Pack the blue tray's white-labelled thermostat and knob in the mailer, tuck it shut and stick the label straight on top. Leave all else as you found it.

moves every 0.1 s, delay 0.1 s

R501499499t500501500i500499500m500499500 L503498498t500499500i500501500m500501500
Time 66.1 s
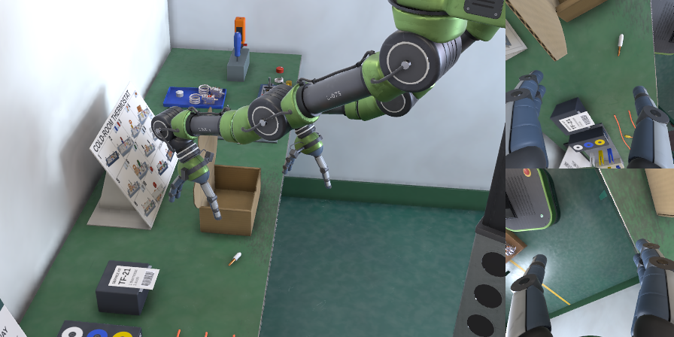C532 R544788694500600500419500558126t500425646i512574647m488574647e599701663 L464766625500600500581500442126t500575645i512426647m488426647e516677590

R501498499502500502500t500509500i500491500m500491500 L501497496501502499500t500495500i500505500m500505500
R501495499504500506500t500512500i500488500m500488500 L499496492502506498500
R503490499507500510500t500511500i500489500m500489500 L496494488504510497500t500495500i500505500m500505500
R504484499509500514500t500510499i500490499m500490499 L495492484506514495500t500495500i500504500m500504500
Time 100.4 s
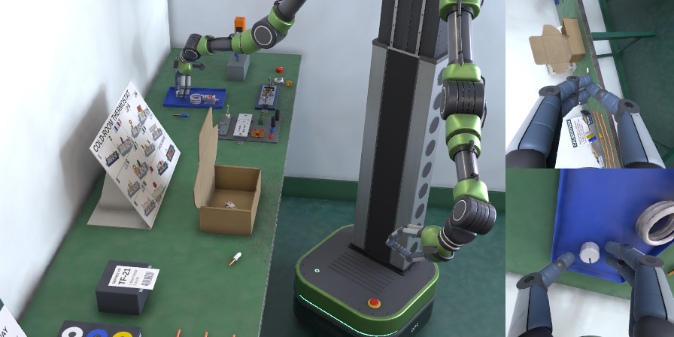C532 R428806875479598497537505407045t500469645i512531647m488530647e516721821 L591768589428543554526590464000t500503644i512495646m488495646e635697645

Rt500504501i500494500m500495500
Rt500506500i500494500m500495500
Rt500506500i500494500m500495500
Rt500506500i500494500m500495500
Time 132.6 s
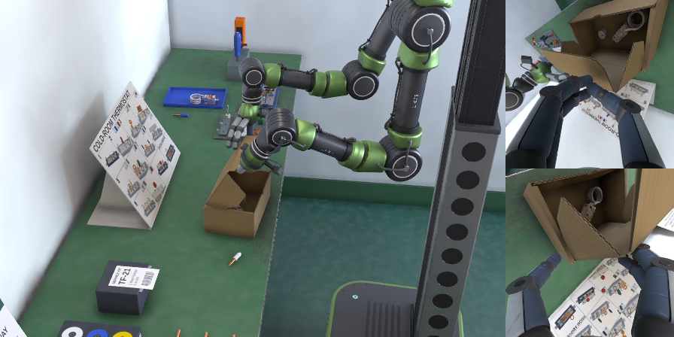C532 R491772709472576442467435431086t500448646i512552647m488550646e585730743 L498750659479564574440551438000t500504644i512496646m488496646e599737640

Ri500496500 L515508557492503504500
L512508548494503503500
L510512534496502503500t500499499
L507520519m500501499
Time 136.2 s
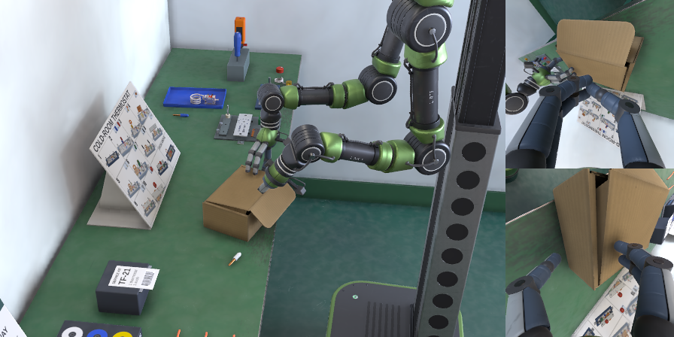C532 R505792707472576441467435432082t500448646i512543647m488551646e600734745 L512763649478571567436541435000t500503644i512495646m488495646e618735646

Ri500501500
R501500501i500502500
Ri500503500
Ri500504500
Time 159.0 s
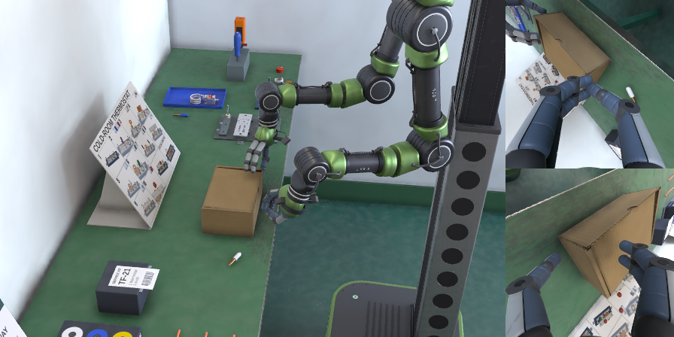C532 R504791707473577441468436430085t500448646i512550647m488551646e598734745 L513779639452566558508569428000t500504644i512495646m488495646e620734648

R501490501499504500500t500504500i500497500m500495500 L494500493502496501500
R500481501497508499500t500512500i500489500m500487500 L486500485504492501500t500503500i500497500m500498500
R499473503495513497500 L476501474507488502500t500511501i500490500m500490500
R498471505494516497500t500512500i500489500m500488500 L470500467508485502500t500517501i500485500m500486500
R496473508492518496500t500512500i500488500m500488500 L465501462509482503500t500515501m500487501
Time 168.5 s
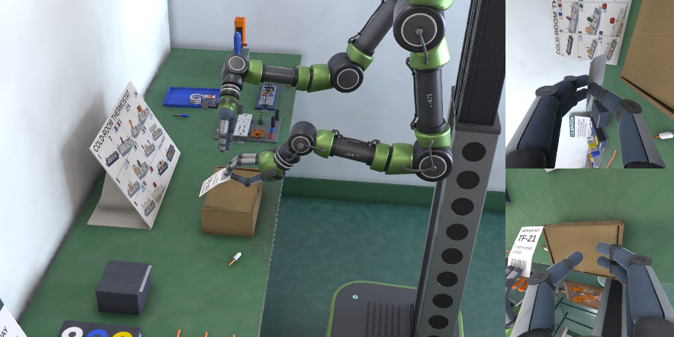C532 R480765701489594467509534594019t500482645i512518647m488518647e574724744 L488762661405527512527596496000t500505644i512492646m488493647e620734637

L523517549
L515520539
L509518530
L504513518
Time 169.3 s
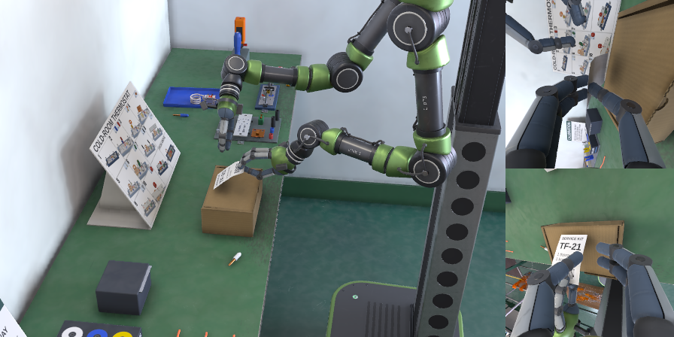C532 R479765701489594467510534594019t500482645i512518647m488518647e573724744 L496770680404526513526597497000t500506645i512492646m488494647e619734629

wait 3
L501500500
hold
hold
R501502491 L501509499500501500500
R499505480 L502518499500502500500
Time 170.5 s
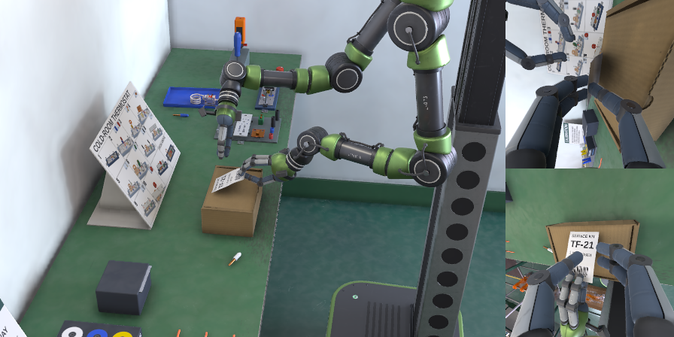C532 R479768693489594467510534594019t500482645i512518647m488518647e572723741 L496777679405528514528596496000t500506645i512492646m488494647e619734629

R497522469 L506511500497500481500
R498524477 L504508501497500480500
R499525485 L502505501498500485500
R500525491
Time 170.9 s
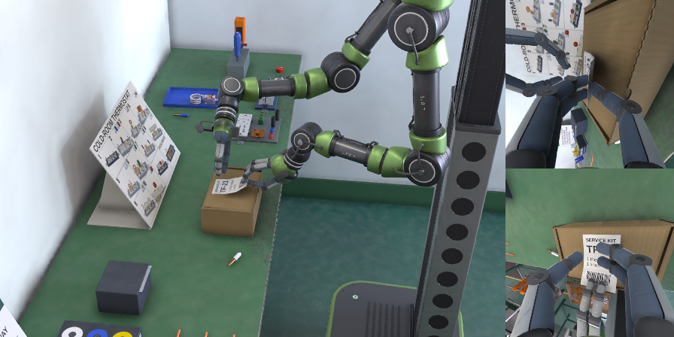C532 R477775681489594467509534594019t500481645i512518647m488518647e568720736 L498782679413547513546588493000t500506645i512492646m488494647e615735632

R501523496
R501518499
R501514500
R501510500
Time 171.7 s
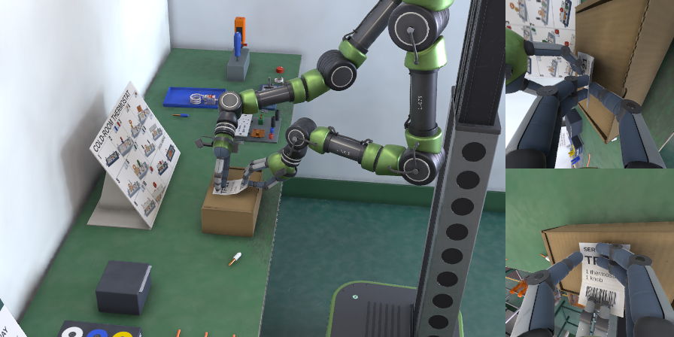C532 R477785679489594467510534594018t500481645i512517646m488516646e566718735 L499783679416553513553585492000t500506645i512493646m488494647e613735634

R502502500i500502500m500503501 Lt500496499i500504498m500505498
R504502500 Lt500501500i500501500m500501500
R507502500m500504501 Lt500502500i500498500m500498500
R510502499i500503501m500504502 Lt500503500i500497500m500497500
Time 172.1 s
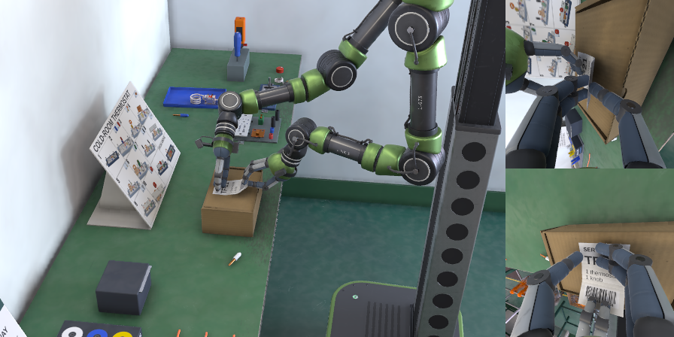C532 R477785679489594467510534594018t500481645i512517646m488516646e566718735 L499783679416553513553585492000t500506645i512492646m488493647e613735634

R514502499m500505502 Lt500504500i500495500m500496500
R516502499 Lt500509500i500492500m500492500
R517502499m500506502 Lt500510500i500495501
R515503499 Lt500509500i500496500
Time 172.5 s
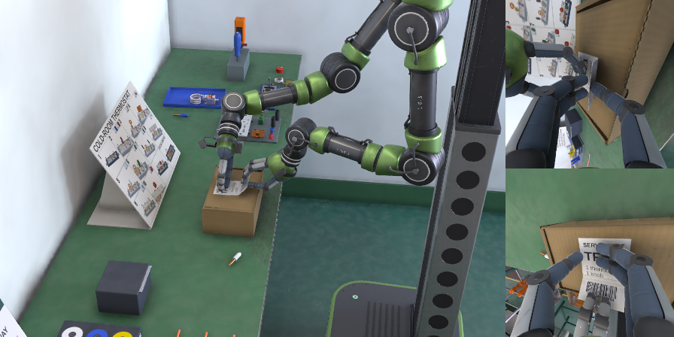C532 R480785678489594467509534594018t500481645i512517646m488516646e569720735 L499783679416553513553585492005t500511645i512488646m488489647e613735634

R511503499i500503501 Lt500507501
Rm500507502 Li500499500
hold
R504503500m500508503
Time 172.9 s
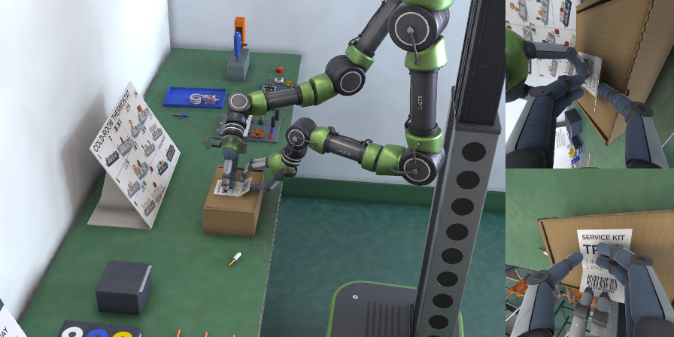C532 R483785678489594467510534594018t500481645i512518646m488516646e573722736 L499783679416553513553585492018t500520645i512484646m488484647e613735634

Ri500503502
Lt500499500
Rm500508503
R503504500 L502500500t500498500
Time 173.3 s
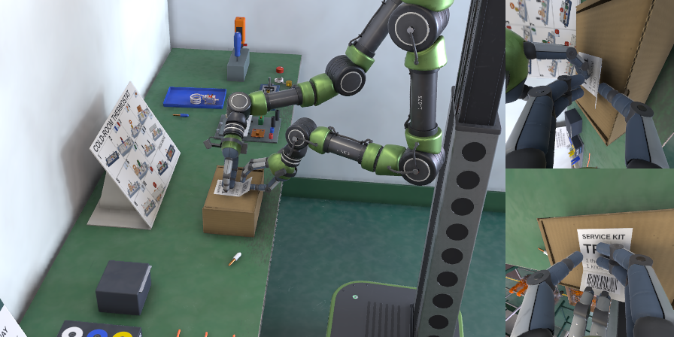C532 R483785678489594467510534594019t500481645i512518647m488517646e573723736 L499783679416553513553585492019t500520646i512484646m488484647e613735634

R503505500 L503500500t500498500
L505499500t500498500
Rm500509503 L506499499
L507499499t500497500
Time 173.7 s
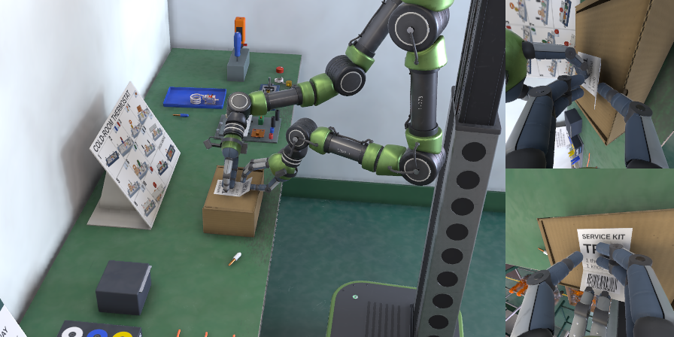C532 R483785678489594467510534594019t500481645i512518647m488517646e573723736 L499783679416553512553585492018t500520646i512484646m488484647e613735634

Ri500504501 L509499499t500496499
Rm500510503 L511498499
L512498499t500495498
Rm500511503 L513498499
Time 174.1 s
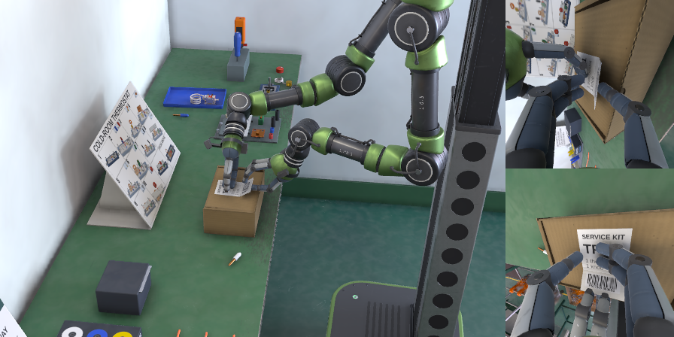C532 R483785678489594467510534594018t500481645i512517646m488516646e573723736 L501783679416553512552585492018t500520647i512484646m488484647e614735633

L511498499t500494497
Rm500512503
Ri500506501 Lt500494497
Ri500506502m500513504
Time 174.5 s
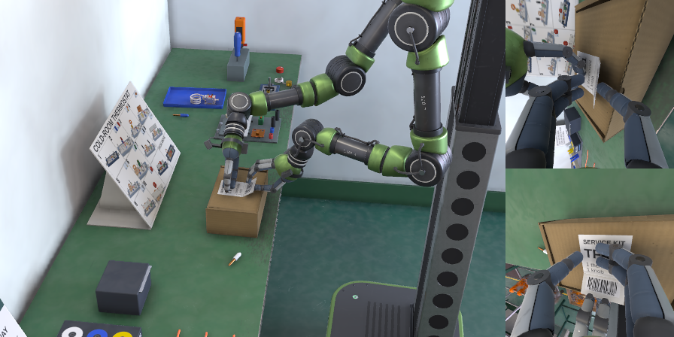C532 R484785678490594467510534594018t500481645i512517646m488516646e573723736 L503783678416553513552585492017t500518646i512484646m488484647e616735631

R501504501
Rm500513504 Lt500495498
Ri500506502m500514504
R501506501 L502499500499500497500
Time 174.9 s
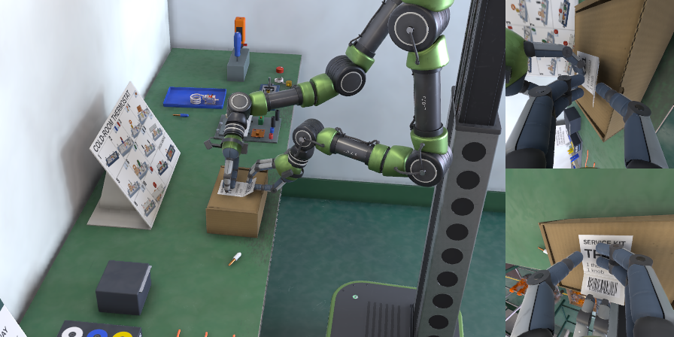C532 R484785677490594467510534594018t500481645i512517646m488517646e573723736 L503783678416553513552585492015t500517645i512484646m488484647e617735631

R501507501i500507502m500514504 L502499500499500494500t500497498
L501498500499500490500t500501500
Rm500515504 L500499501498500487500t500503501
L499498501498500485500
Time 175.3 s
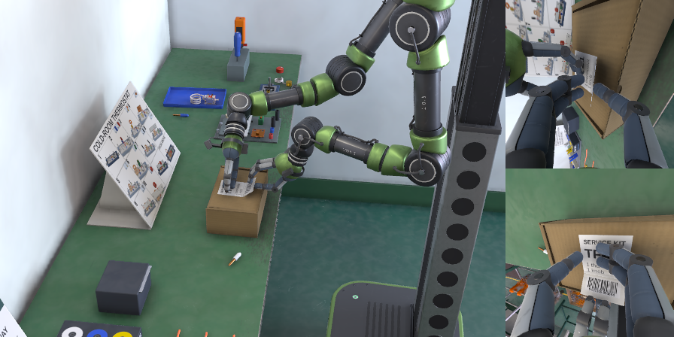C532 R484785677489594467510534594018t500481645i512517646m488517646e572722735 L504783678419557512557582492012t500514644i512484646m488484647e615735632

L500499500497500485500t500502501
Rm500516504 L501499500498500486500
Ri500508503 L503499500498500487500
L505499500499500490500
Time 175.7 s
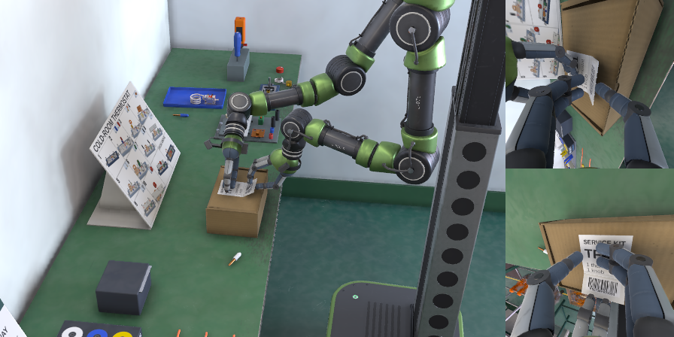C532 R484785677489594467510534594018t500482645i512517646m488517646e572722735 L504783678429570511569571490015t500517645i512484646m488484647e609736636

Rm500517505 L506498499499500493500
L507499499
L506498499
Rm500517505 L505499500
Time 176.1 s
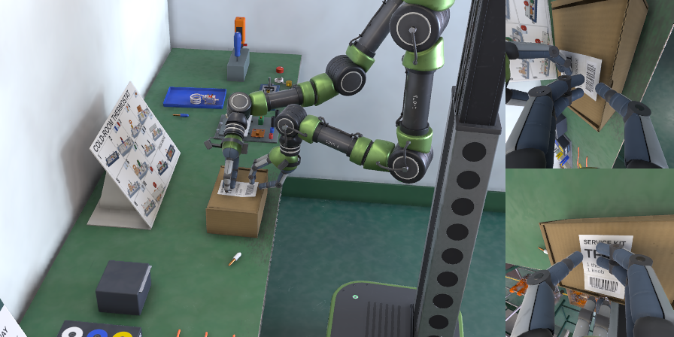C532 R484785677489594467510534594019t500481645i512518646m488517646e573722735 L506782678436577510576564489015t500517645i512484646m488484647e606736638

hold
Rm500518504 L501500500
R501508502
hold
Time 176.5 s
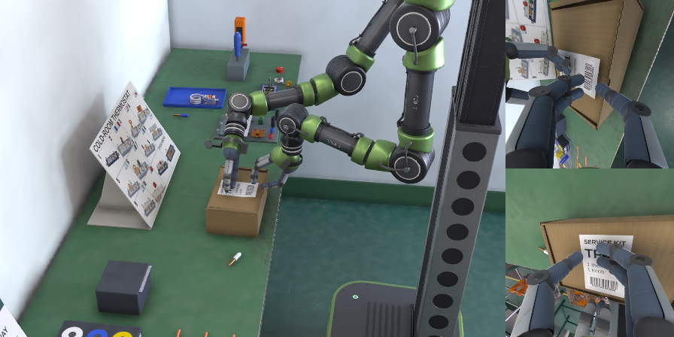C532 R484785677489594467510534594019t500481645i512518647m488517646e572722735 L508782678437577510576564489015t500517645i512484646m488484647e607736637

hold
Ri500508502
Rm500519504
L499500501
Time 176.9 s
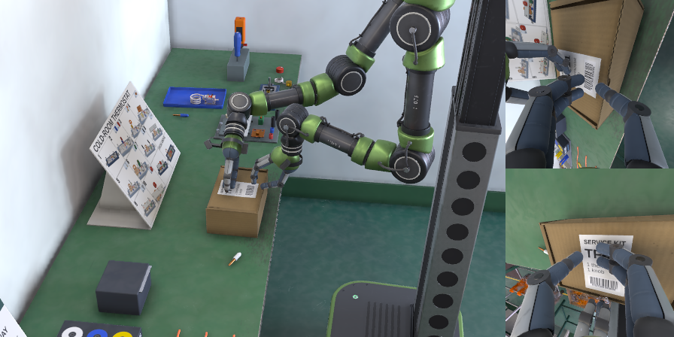C532 R484785677489594467510534594019t500481645i512518647m488517646e572722735 L508782678437577510576564489015t500517645i512484646m488484647e607736637

hold
Ri500509503m500520505
hold
hold
R501505501500501500500 L506495494t500509500i500492500m500491499
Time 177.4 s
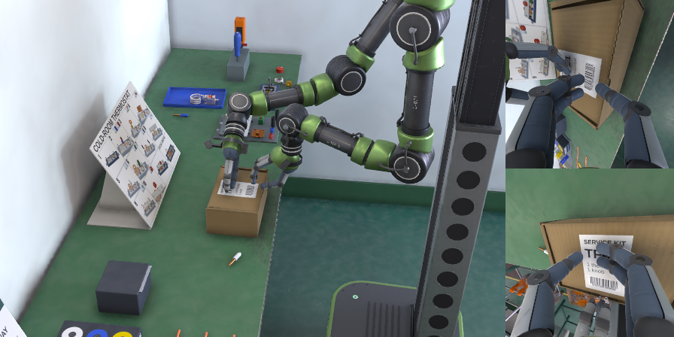C532 R484785677489594467510534593019t500482645i512518647m488517646e572722735 L507782678437577510576564489015t500517645i512484646m488484647e606736637

R502503501m500520504 L511489488t500517500i500483500m500483499
R505503501m500520504 L516481479t500524500i500476500m500476500
R508504500500501501500 L516476474t500527500i500472500m500472500
R513505500 L513473468t500523500i500476500m500476500
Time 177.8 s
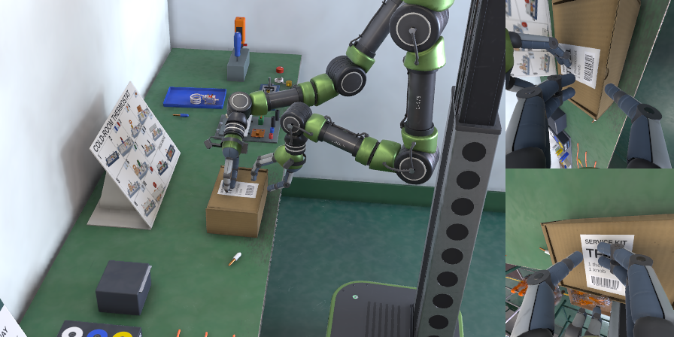C532 R483785677489594467511534593021t500481645i512520648m488520647e573723735 L511778674437577510576564489051t500535646i512467647m488467647e610736636

R518505500i500506501 L507472466
R522506499i500504500m500515503 L502472464500500502500
R524507498i500503500m500514503 L498472463500500504500
R525507497i500501500m500512503 L496473463500500505500
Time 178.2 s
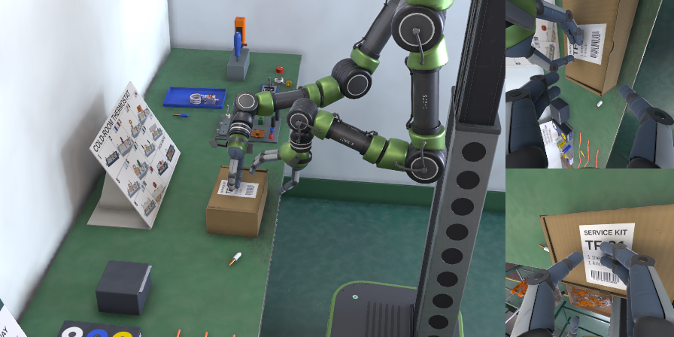C532 R488784677488594467511534593025t500481645i512523648m488523648e578725736 L513769662436576511575565489088t500553646i512448647m488448646e616735636

R526507497i500499500m500511503 L495473463500500506500
R526507497i500498500m500510503 L494474464500499507500
R524507498i500497499m500509502 L495475466499499507500
R521506498i500496499m500509503 L496479471499499506500
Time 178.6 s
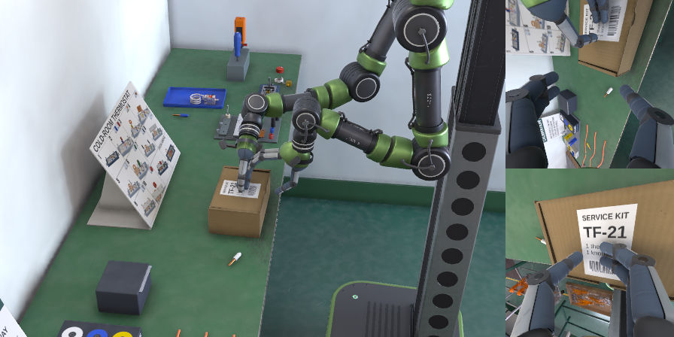C532 R495785676488594467511534593023t500481645i512522648m488522648e584729737 L511760650431572511571570489089t500554646i512447647m488447646e618735639

R517506498m500509503 L497483477499500505500
Ri500497499m500509503 L498490485
Rm500509503
R505505500
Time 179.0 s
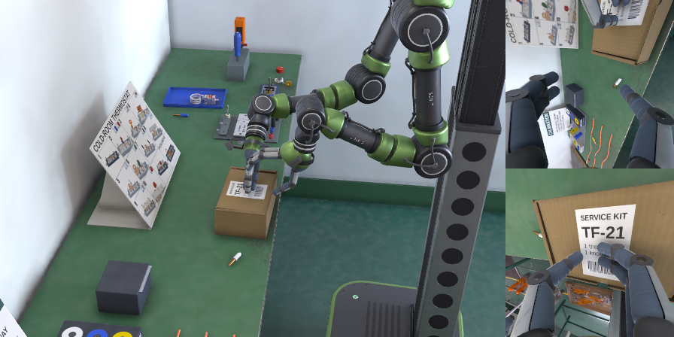C532 R499785675488594467511534593020t500481645i512519647m488519647e589730738 L510755643428568510567573489089t500554646i512447647m488447646e619735641

Rm500509503 L501499500
hold
R504505500
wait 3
L502499500
Rm500509502
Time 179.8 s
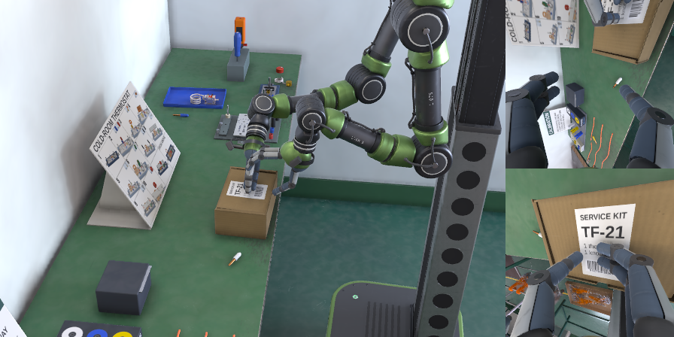C532 R499785675488594467511534593020t500481645i512518646m488519647e589731738 L510755642427568510567573489089t500554646i512447647m488447646e619735641

hold
L501500500
Rm500509503
hold
R503502500
R503498499500502500500
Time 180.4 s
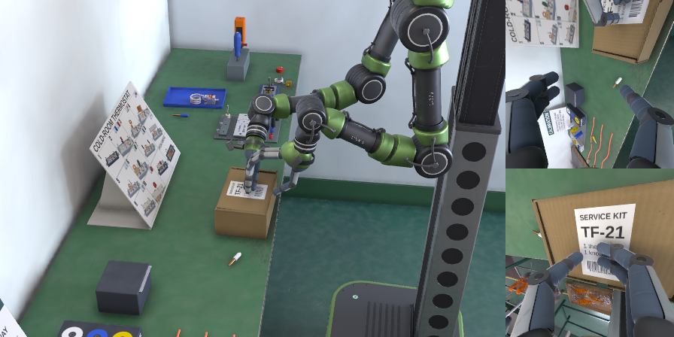C532 R499785675488594467511534593020t500481645i512518646m488519646e589731738 L510755642427568510567573489089t500554646i512447647m488447646e619735641

R507495498m500508503
R514494498
R520496497
R522499497m500502500
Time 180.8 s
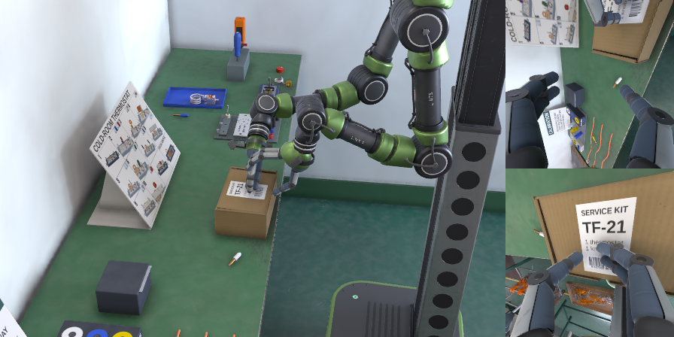C532 R501784675488594468513534593023t500481645i512518646m488524649e591731738 L510755642427568510567573489089t500554646i512447647m488447646e619735641

R518503498m500498499
R512506499m500494498
R507508499m500494498
R503508499m500495498
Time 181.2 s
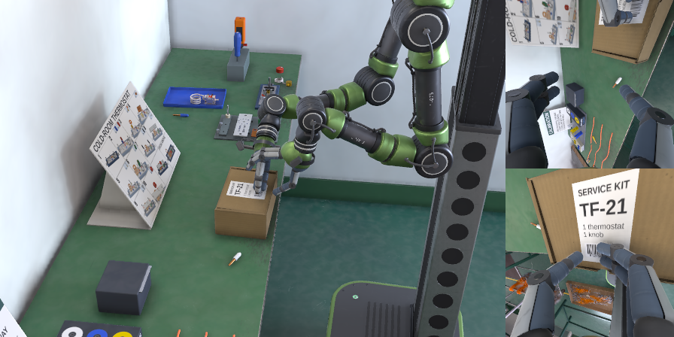C532 R507785674487594468513534593021t500481645i512518646m488521647e596733740 L510755642427568510567573489089t500554646i512447647m488447646e619735641

R500507500
R497504501m500499500
R493503502i500501501
R488502502m500502502
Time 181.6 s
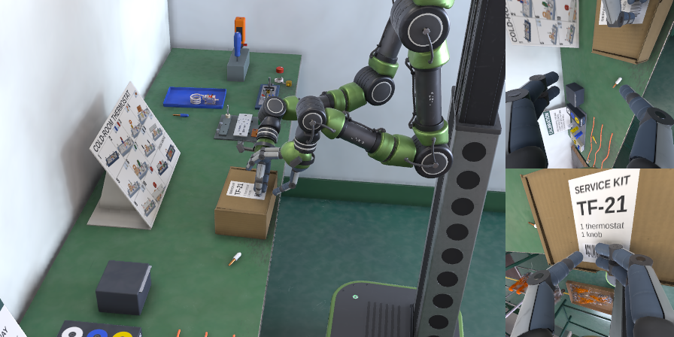C532 R507786674488594467513534593017t500481645i512516645m488515645e596733740 L510755642427568510567573489089t500554646i512447647m488447646e619735641

R484502503i500503502
R482501503i500504502m500504502
R481501504i500505502m500506503
R482502504i500506502m500507503
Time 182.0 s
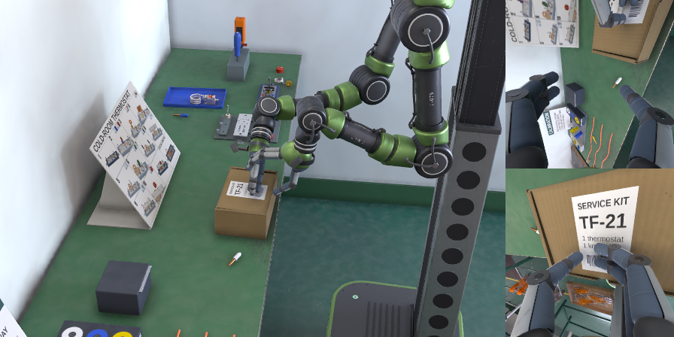C532 R502786675488594467513534593015t500481645i512515645m488514645e592732739 L510755642427568510567573489089t500554646i512447647m488447646e619735641

R484502504i500507503m500508503
R488502503i500507503m500509503
R492502502i500508503m500509503
Rm500510503
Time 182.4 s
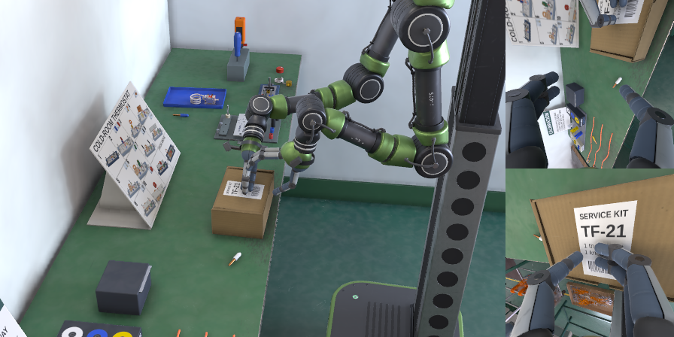C532 R497786675488594467513534593017t500481645i512516646m488515646e587730738 L510755642427568510567573489089t500554646i512447647m488447646e619735641

Ri500508502
Rm500510503
R500504502500500500500i500508502
Rm500510503
R500502502t500495500i500512502m500514503
R500490503t500487500i500523501m500525502
R501477504t500479500i500534499m500537499
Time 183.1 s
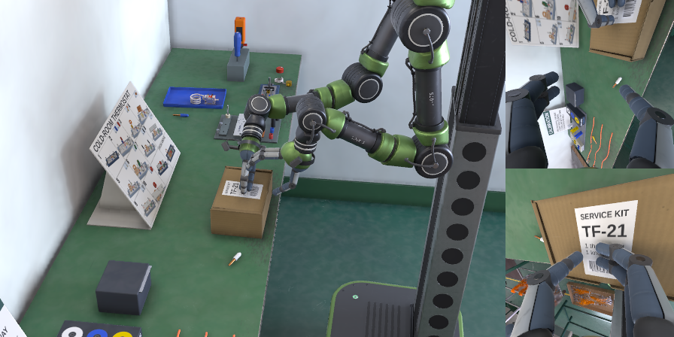C532 R496786675488594467513534593019t500481645i512517646m488517646e586729737 L510755642427568510567573489089t500554646i512447647m488447646e619735641

R504462511t500475500i500542496m500545496
R508453518t500480500i500522498m500528496
R514454531i500504500m500505499
R518460541i500493501m500491501
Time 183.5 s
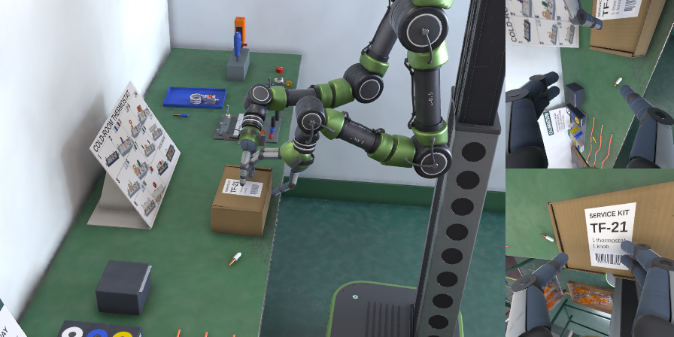C532 R496776678488594467513534593084t500456646i512556645m488558645e588730739 L510755642427568510567573489089t500554646i512447647m488447646e619735641

R520467548i500492501m500489502
R521471550m500493501
R520476547
R518479543
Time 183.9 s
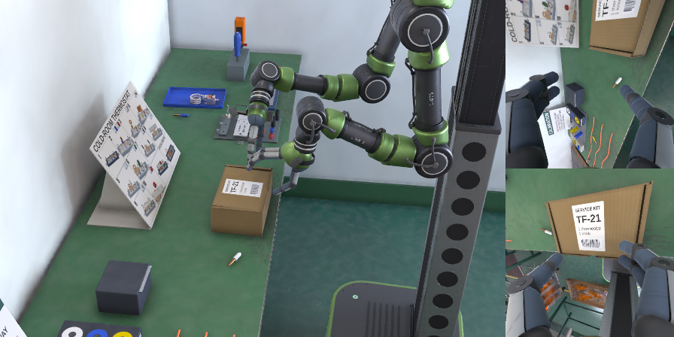C532 R502764692487594467513534593081t500451646i512549646m488550646e595733744 L510755642427568510567573489089t500554646i512447647m488447646e619735641

R514483534
R511487526
R507492516
hold
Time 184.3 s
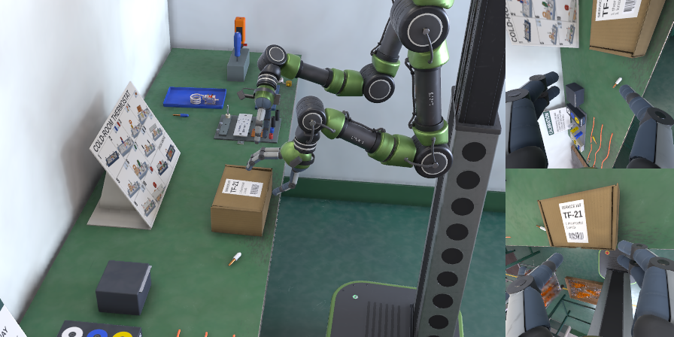C532 R507757705488594467513535593080t500451646i512549646m488549646e599734747 L510755642427568510567573489089t500554646i512447647m488447646e619735641

hold
hold
hold
hold
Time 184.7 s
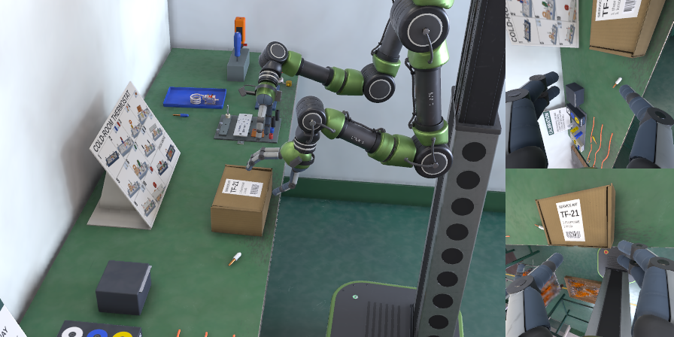C532 R508757707488594467513534593080t500451646i512549646m488549646e600734748 L510755642427568510567573489089t500554646i512447647m488447646e619735641

hold
hold
hold
hold
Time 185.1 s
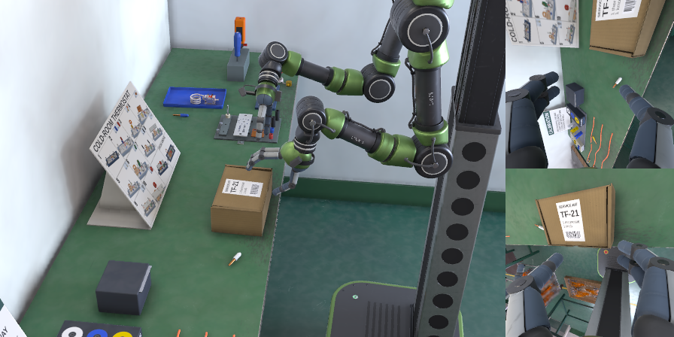C532 R508757707488594467513534593080t500451646i512549646m488549646e600734748 L510755642427568510567573489089t500554646i512447647m488447646e619735641

hold
hold
hold
hold
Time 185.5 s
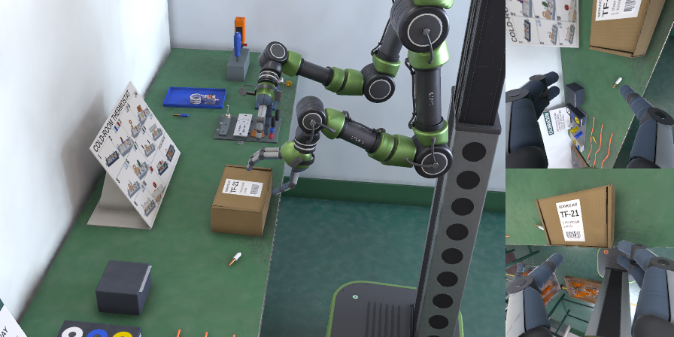C532 R508757707488594467513534593080t500451646i512549646m488549646e600734748 L510755642427568510567573489089t500554646i512447647m488447646e619735641

done
